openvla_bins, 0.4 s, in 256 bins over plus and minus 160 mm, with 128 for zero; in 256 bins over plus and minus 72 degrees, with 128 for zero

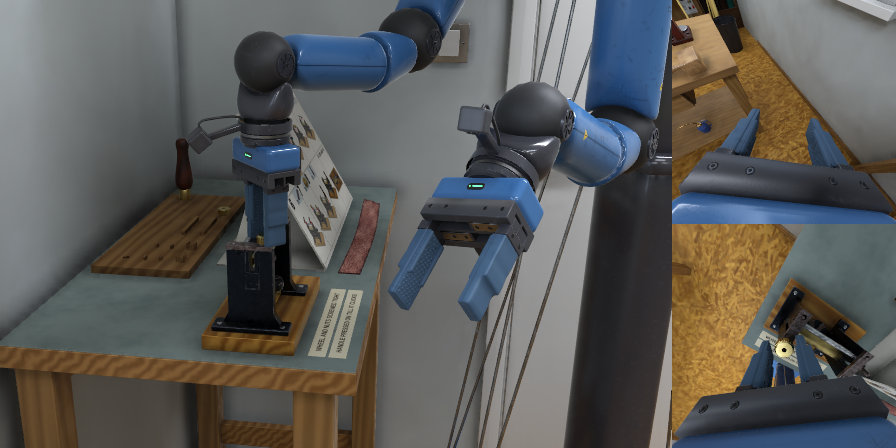R -93 11 1054, -2 95 31, -57 -27 77, 33. L 89 63 696, -48 75 -45, -72 -5 69, 66. Base. Camera 514, 1 -95 -32

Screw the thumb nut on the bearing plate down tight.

128 128 128 128 128 127 1 128 128 128 128 128 128 179 128 128 128
